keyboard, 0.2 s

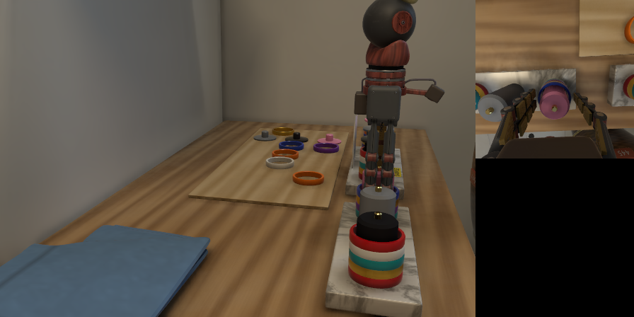R 245 286 823, 0 100 0, 27 0 96, 84. Base. Camera 372, 0 27 96, 100 1 0

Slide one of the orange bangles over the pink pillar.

> d1 r1
